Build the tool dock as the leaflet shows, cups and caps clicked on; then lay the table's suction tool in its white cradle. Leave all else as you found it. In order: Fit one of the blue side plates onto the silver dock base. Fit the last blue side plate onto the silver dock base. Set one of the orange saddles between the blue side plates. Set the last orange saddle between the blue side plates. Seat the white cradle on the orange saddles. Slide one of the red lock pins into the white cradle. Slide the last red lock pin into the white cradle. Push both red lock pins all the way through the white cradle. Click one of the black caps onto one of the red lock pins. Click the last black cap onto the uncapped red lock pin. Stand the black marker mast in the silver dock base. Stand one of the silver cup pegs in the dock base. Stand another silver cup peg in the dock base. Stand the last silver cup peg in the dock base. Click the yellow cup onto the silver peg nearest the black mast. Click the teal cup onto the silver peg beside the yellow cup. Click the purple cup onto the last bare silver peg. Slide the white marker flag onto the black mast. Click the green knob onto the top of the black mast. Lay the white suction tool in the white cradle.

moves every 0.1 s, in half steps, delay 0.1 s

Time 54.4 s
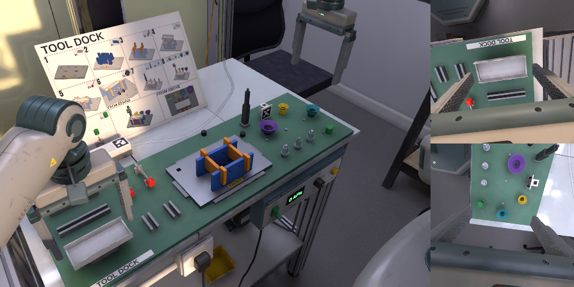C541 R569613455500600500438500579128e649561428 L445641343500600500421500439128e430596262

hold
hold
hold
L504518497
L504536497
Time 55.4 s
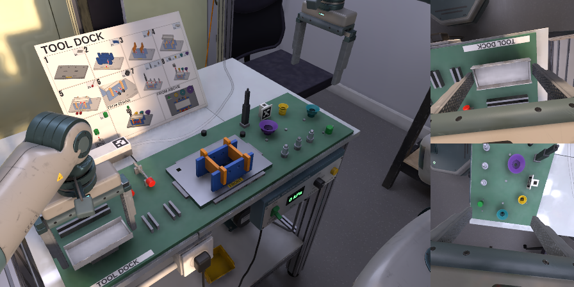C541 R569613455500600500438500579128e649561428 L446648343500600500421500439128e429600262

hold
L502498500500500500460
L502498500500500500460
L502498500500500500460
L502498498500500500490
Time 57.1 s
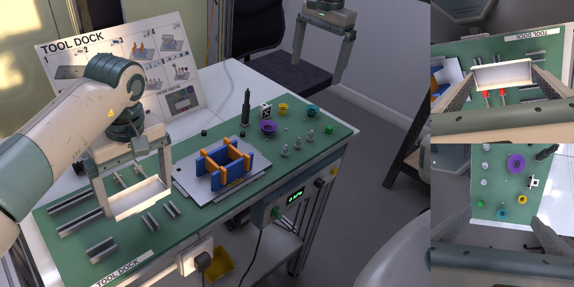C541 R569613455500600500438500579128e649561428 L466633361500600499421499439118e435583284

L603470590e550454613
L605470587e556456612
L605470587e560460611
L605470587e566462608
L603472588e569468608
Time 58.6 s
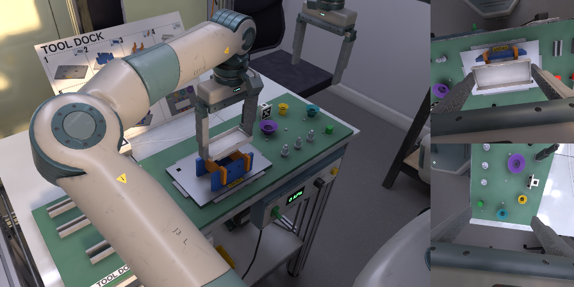C541 R569614456500600500438500579128e649561428 L509630397500600500421500439118e459571329

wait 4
L499498496
L497498494
hold
hold
hold
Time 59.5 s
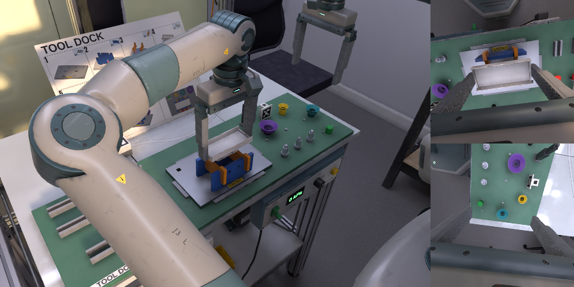C541 R569614456500600500438500579128e649561428 L509631397500600500421500439118e459571329

hold
L500500498
L500504498
L500508498
L502510498
L502512498
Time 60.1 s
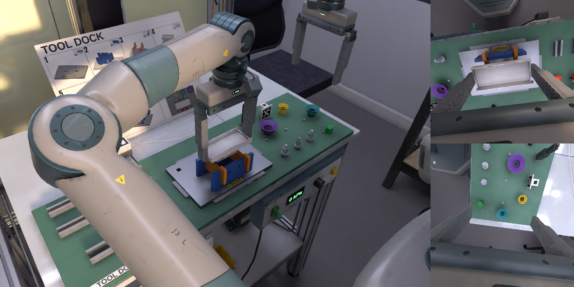C541 R569614456500600500438500579128e649561428 L508632397500600500421500439118e458571329

L499512496
L499512496
L499510496
L500510498
L500512498
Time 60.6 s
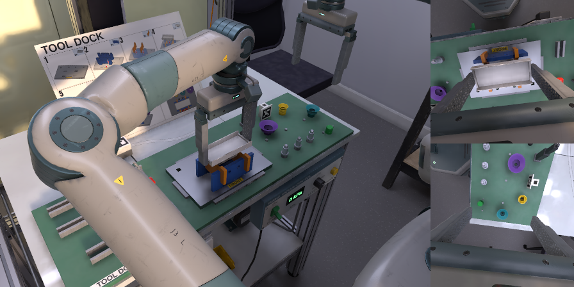C541 R569614456500600500438500579128e649561428 L509634397500600500421500439118e458572329

L500512498
L500512498e498504502
L499512496e498504502
L499512496e498504502
L499512496
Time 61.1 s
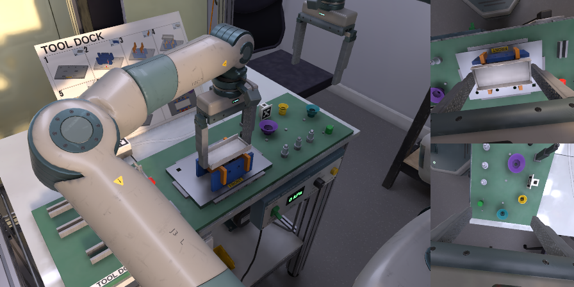C541 R569614456500600500438500579128e649561428 L509637397500600500421500439118e457573329

L500512498
L500510498
hold
hold
hold
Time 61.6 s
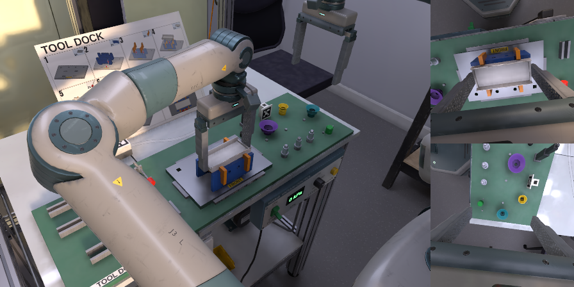C541 R569614456500600500438500579128e649561428 L508639397500600500421500439118e457574329

L499502496500500500510
hold
hold
hold
L502494498
L502478498
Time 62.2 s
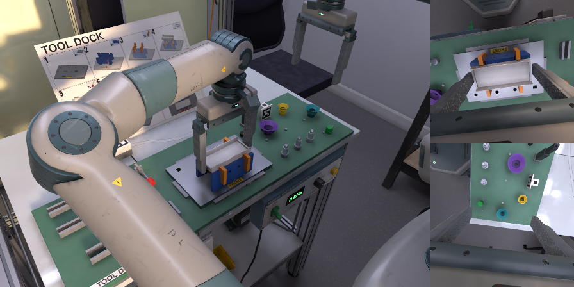C541 R569614456500600500438500579128e649561428 L508640397500600500421500439128e456574329

L497460496
L478448492
L453446484
L421462475e470500455
L395480469500500500460e458512442
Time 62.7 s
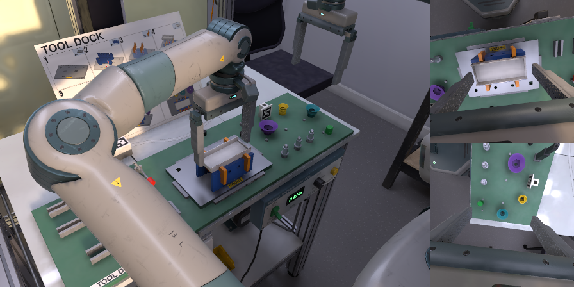C541 R569614456500600500438500579128e649561428 L506633396500600500421500439128e456572327

L380496464500500500460
L373506461500500500460
L372514461500500500460
L376522463498500502460e451538440
L389536467498500502473e456540447
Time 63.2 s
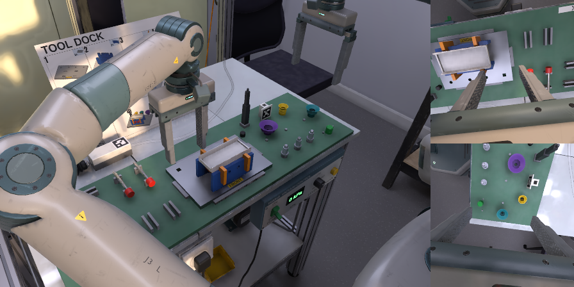C541 R569614456500600500438500579128e649561428 L484631391501600500421501439057e446577314

L408546471e464538458
L435556479
L459558487
L481548493
L491534495
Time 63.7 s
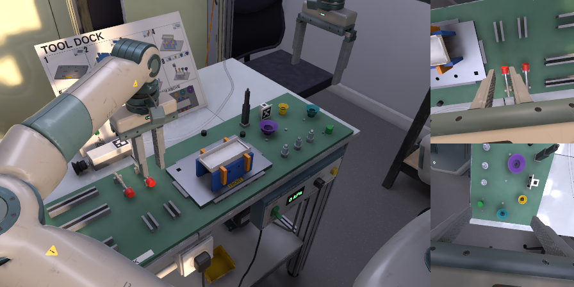C541 R569614455500600500438500579128e649561428 L466641386500600500421500439030e439584306

L497520496
hold
hold
hold
hold
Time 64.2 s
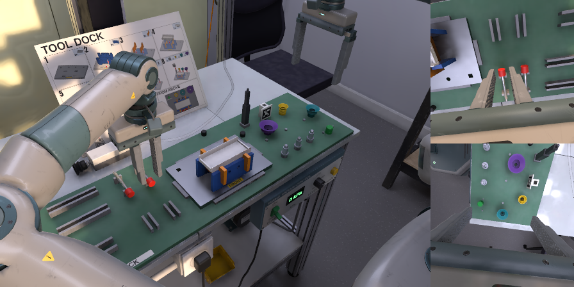C541 R569614455500600500438500579128e649561428 L465645386500600500421500439030e438587306

L502516500
L502532500
L502540500
L502536498
L502522498
L502510498
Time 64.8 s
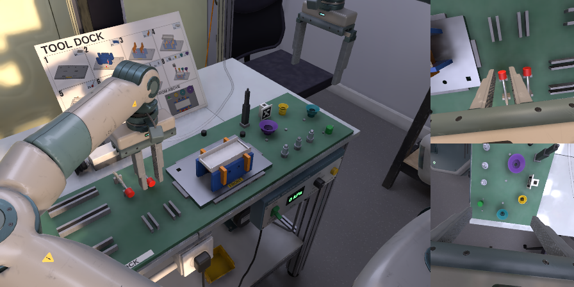C541 R569614456500600500438500579128e649561428 L465651386500600499421499439030e437590306

hold
hold
L500498498502500500470
hold
hold
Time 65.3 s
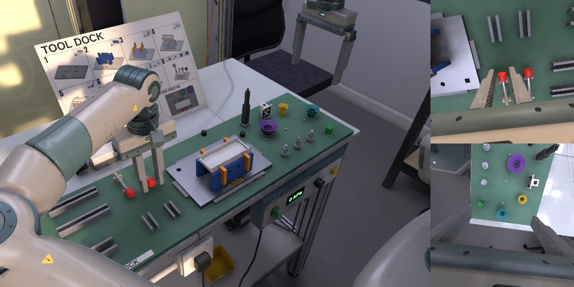C541 R569614455500600500438500579128e649561428 L465652386500600500421500439025e436590306

L502498498
L502496498
L502478498
L503460495e511476502
L514446487
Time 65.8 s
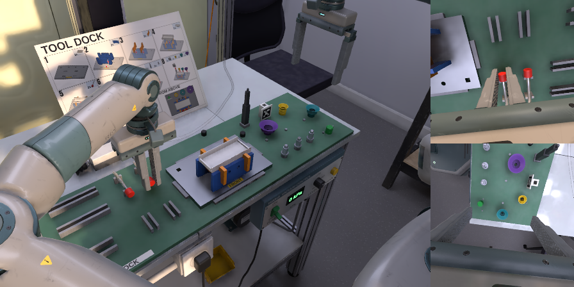C541 R569614455500600500438500579128e649561428 L465651386500600500421500439016e436590306

L532446474
L559460455
L584476435
L600490422e504478475
L609496414e506474477
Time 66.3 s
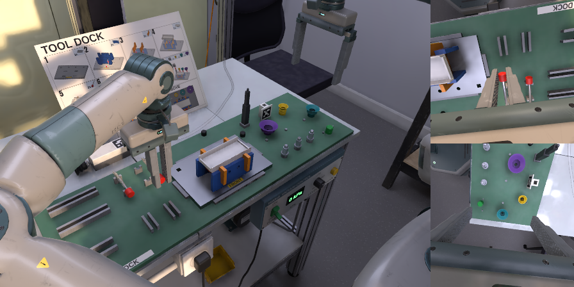C541 R569614455500600500438500579128e649561428 L474643379499600501421500439016e438584303

L613500413e511470480
L615500413e514468487
L615502417e518466497
L618500423e524462508
L626502442e536456534
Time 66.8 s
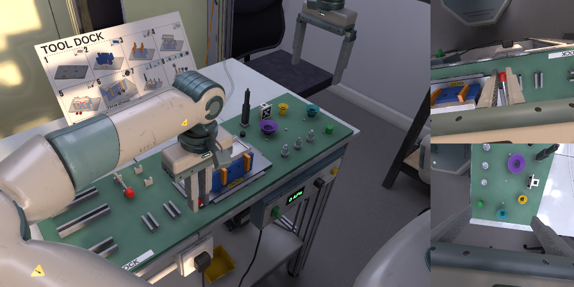C541 R569613455500600500438500579128e649561428 L496643362499600501421500439016e440578298

L630502467e549452560
L632502501e562452589
L627502533e573456607
L615502553e576466611
L598502562e571478603
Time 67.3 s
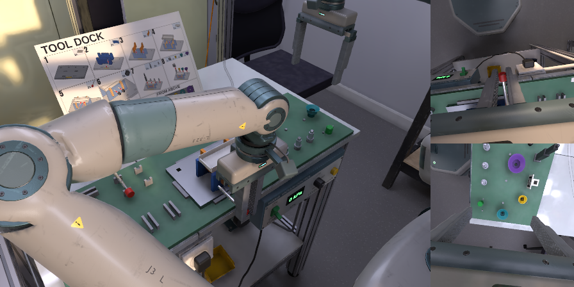C541 R569614455500600500438500579128e649561428 L521644360499600500421499439016e450568310

L572502563500500498500e557488583
L546500557
L520500545
L502500532
L495500519
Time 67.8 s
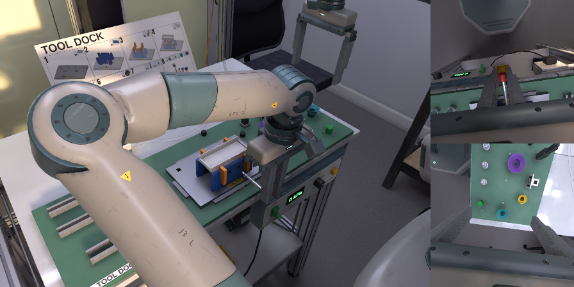C541 R569614456500600500438500579128e649561428 L532644371500600499421499439016e461565326

L495498509
hold
hold
hold
L498498498
L494498503
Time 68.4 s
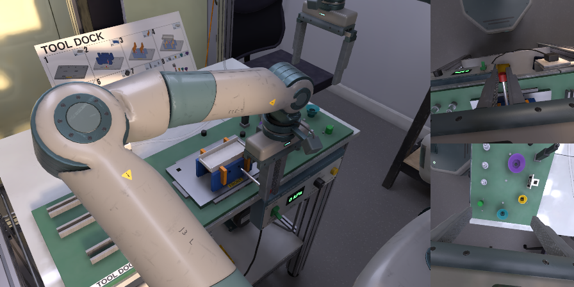C541 R569614456500600500438500579128e649561428 L532644373500600500421500439016e462566327

L493498505
L491498508
L490498510
L490498510
L490498510
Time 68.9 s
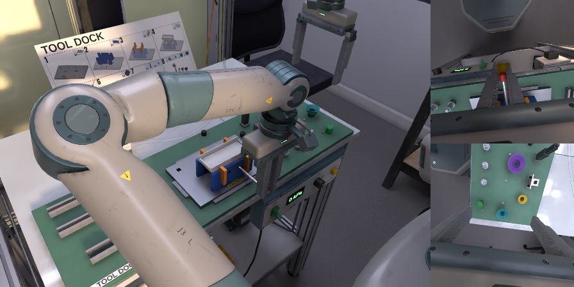C541 R569614456500600500438500579128e649561428 L530644375500600500421500439016e461566327

L491500508
L491500508
L490500510
L490498510
L490498510
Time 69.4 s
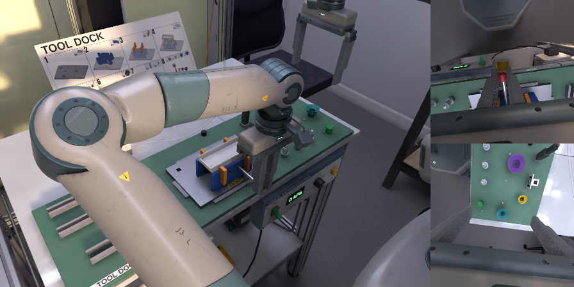C541 R569614456500600500438500579128e649561428 L528644377500600500421500439016e460568327

L492498510
L492498510
L492498510
L490498510
L490498510
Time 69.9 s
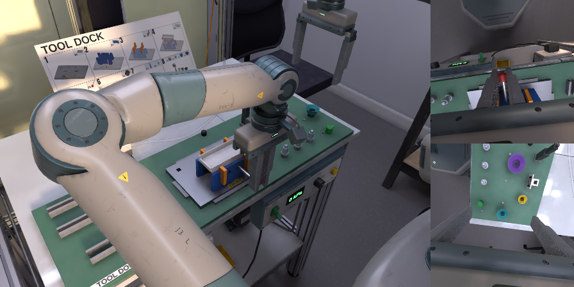C541 R569614456500600500438500579128e649561428 L527644380500600500421500439016e460569328

L489498508e498502498
L489498508
L489498508
L492498510
L490498510
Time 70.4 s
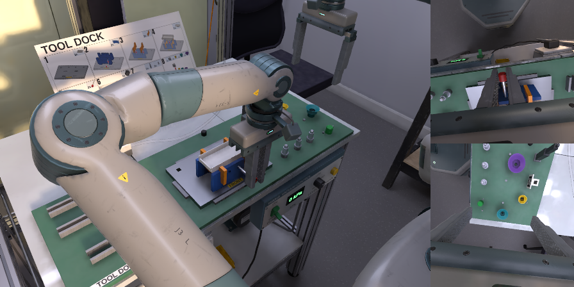C541 R569614456500600500438500579128e649561428 L525644382500600500421500439016e459569328

L490498510
L490498510
L491498508
L492498510
L492498510
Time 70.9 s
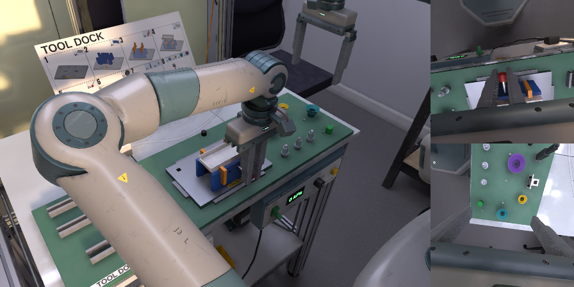C541 R569614456500600500438500579128e649561428 L523644384500600500421500439016e459570329

L490498510
L490498510
L489498508
L493498507
L494498503
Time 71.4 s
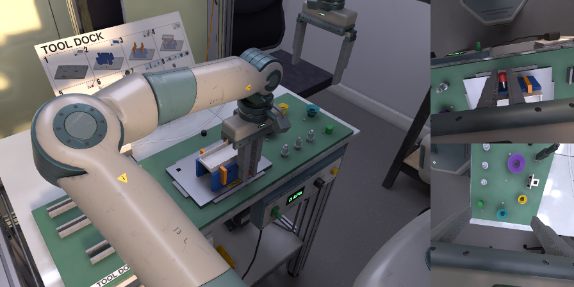C541 R569614456500600500438500579128e649561428 L521644387500600500421500439016e459571329

hold
hold
hold
L500498498502500500510
hold
hold
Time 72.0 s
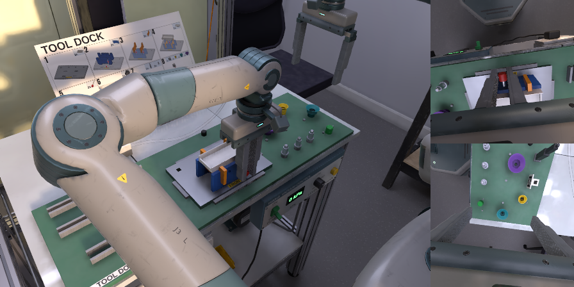C541 R569614456500600500438500579128e649561428 L521644387500600500421500439026e458572329

hold
L501496496
L505480491
L505462485e508478488
L493440483
L471428483
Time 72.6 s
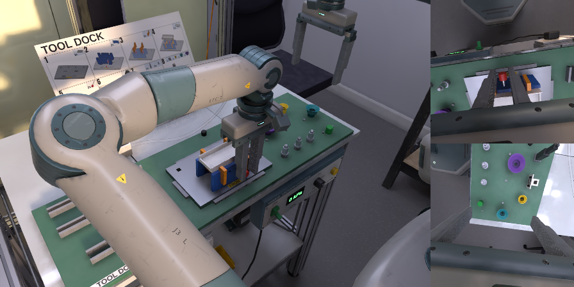C541 R569614456500600500438500579128e649561428 L521642387500600500421500439026e459570328

L432438481
L399456481500500500503e455512439
L375480479e444528435
L364492479e442534433
L362500479e444540435
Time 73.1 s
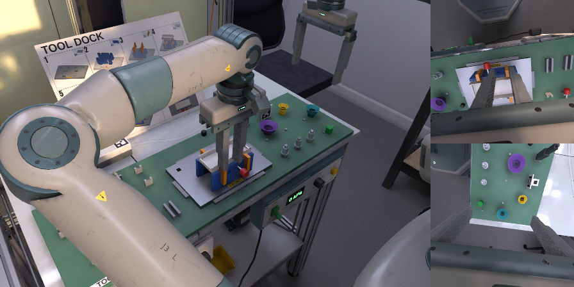C541 R569614456500600500438500579128e649561428 L508631384500600501421501439029e453569318

L362502479e449540438
L362504479e453540439
L362504477
L362508479
L364514479
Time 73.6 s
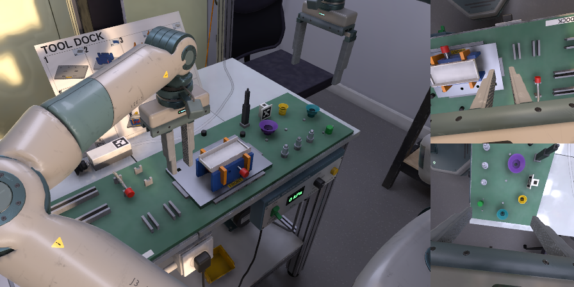C541 R569614455500600500438500579128e649561428 L481632380501600501421501439029e442577305

L375526481e468542459
L393540482e472540466
L423552487e478538477
L452556492e481534487
L477550496
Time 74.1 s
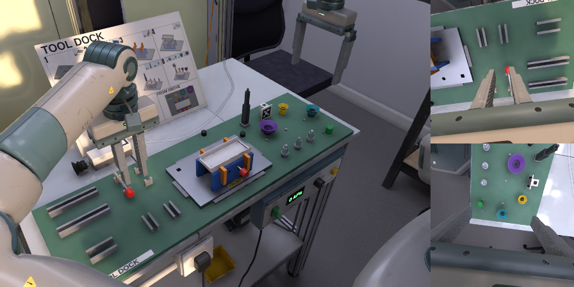C541 R569613455500600500438500579128e649561428 L457638377501600500421501439029e436585296

L491538497
L498522498
hold
hold
hold
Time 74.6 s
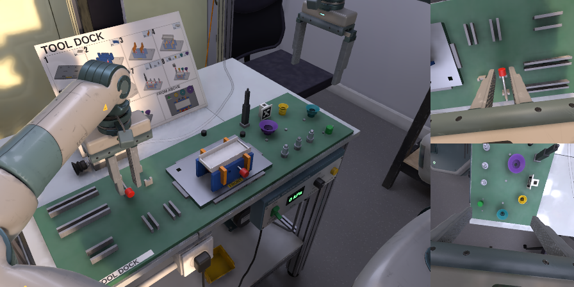C541 R569614455500600500438500579128e649561428 L454645377500600500421500439029e434589295

hold
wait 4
L502516500
L502532500
L502540500
L502534498
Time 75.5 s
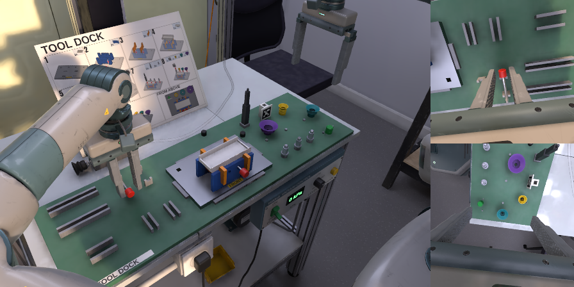C541 R569614455500600500438500579128e649561428 L454648377500600500421500439029e433590295

L502522498
hold
hold
hold
L502498500500498500470
hold
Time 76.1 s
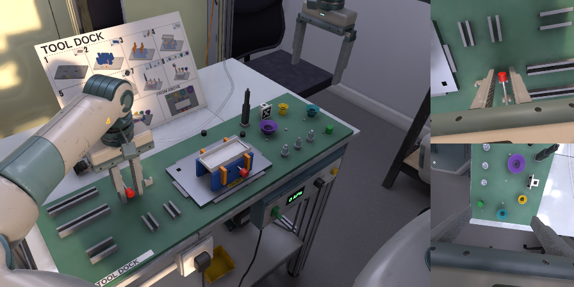C541 R569614455500600500438500579128e649561428 L454652377500600500421500439029e432593295

hold
L502498498500500500500
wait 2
L502494498
L502478498
L504460497
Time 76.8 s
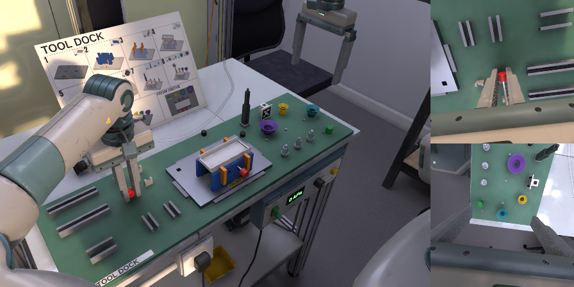C541 R569614455500600500438500579128e649561428 L454652377500600500421500438016e432593295

L517446493
L536446484e514466500
L566460468
L593478453
L614492444
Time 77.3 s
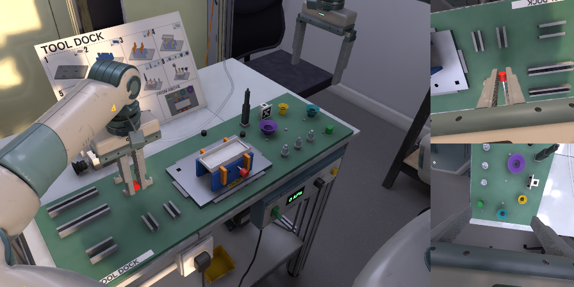C541 R569614455500600500438500579128e649561428 L461643375500600501421500438016e434588294

L624496440e511474494
L627498439e514470500
L627498439e517466507
L627500439e520464513
L630500441e524460522
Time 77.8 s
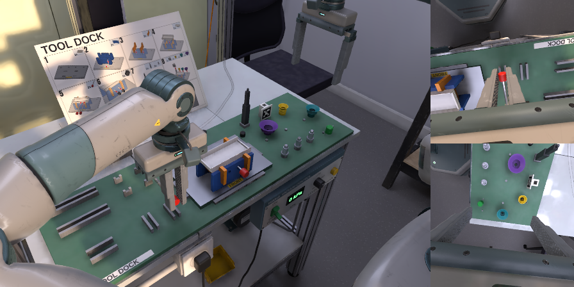C541 R569613455500600500438500579128e649561428 L484643363499600501421500438016e436582293

L632502451e533456537
L634502463e542452556
L636502487e554450578
L632502512e563450597
L622502534e569458606
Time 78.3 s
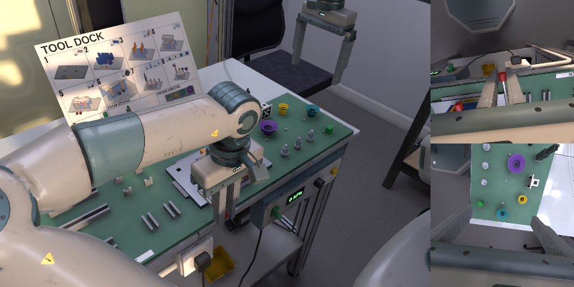C541 R569614455500600500438500579128e649561428 L510643356499600501421500438016e444572300

L604502549e566468602
L577502556e554482586
L548502555e538494565
L520500543
L502500532
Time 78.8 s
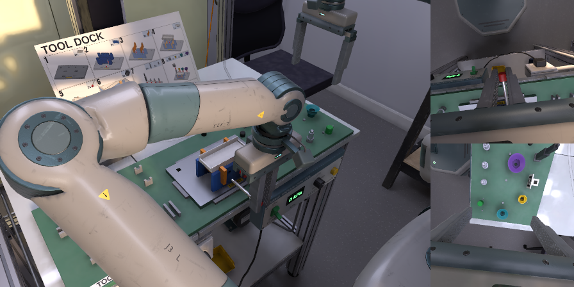C541 R569614456500600500438500579128e649561428 L527644365500600500421500438016e456566318

hold
L495500509
hold
hold
hold
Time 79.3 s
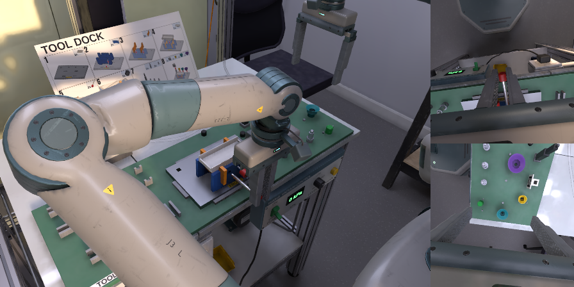C541 R569614456500600500438500579128e649561428 L526644369500600500421500438016e457567321

hold
L498498498
L494498503
L493498505
L491498508
L490498510
L490498510
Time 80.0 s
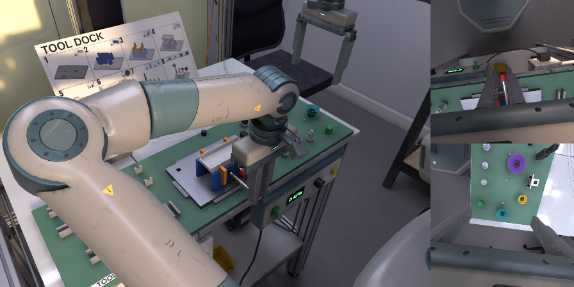C541 R569614456500600500438500579128e649561428 L525644370500600500421500438016e456567321

L490498510
L490498510
L490498510
L490498510
L490500510
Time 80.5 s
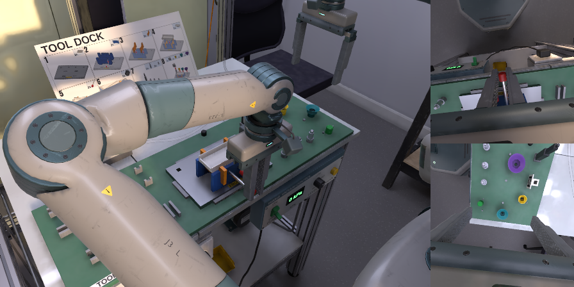C541 R569614456500600500438500579128e649561428 L523644373500600500421500438016e456568322

L490500510
L490498510
L490498510
L492498510
L492498510
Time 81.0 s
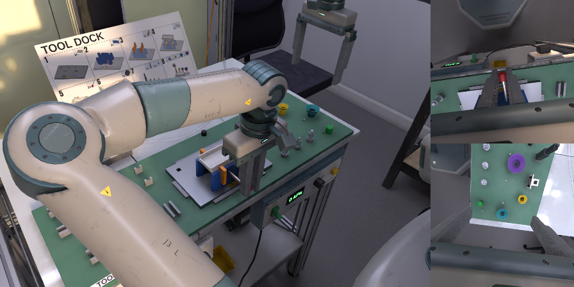C541 R569614456500600500438500579128e649561428 L521644375500600500421500438016e455570322

L490498510e500502502
L490498510
L490498510
L490498510
L489498508
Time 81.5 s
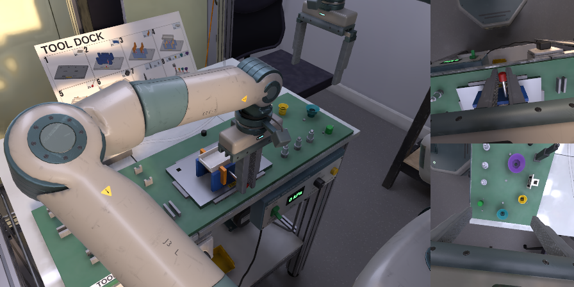C541 R569614456500600500438500579128e649561428 L519644378500600500421500438016e455570322

L489498508
L491498508
hold
hold
hold
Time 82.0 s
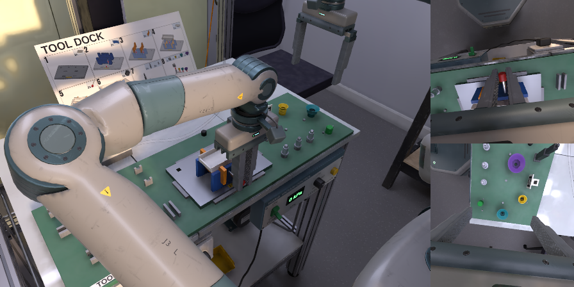C541 R569614456500600500438500579128e649561428 L518644380500600500421500439016e455571323

hold
L502498498500500500510
L502498498500500500505
hold
hold
L501500494
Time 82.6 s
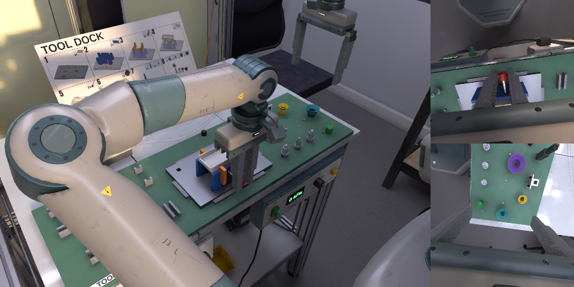C541 R569614456500600500438500579128e649561428 L518644380500600500421500438021e455571323

L507500484
L518500477
L527500479
L531504489
L524504500
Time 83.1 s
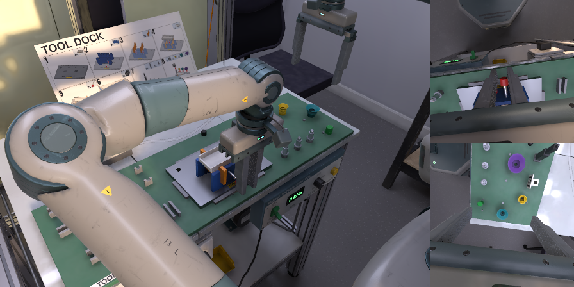C541 R569614455500600500438500579128e649561428 L521644377500600500421500438021e455570323

L516504507
hold
hold
hold
hold
hold
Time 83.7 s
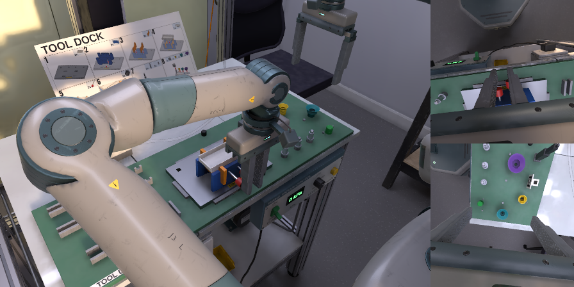C541 R569614456500600500438500579128e649561428 L523645378500600500421500439021e457570325

hold
L499500496
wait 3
L500498498
L496498501e502498500
L495498505
L491498508
L492498510
L490500510
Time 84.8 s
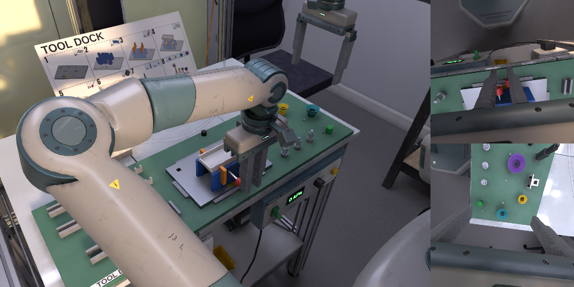C541 R569614456500600500438500579128e649561428 L522645379500600500421500438021e457570325

L490500510
L490500510
L490498510
L490498510
L490498510
